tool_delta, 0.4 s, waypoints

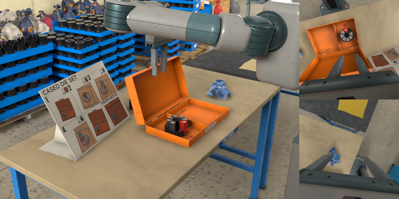R 589 430 1950, 0 100 0, 90 0 -43, 128. L 41 523 1489, 0 100 -1, -65 0 -76, 45. Base. Camera 1589, 0 40 92, 100 0 0

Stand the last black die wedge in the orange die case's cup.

R500500500500500500500 L389470436500500506506
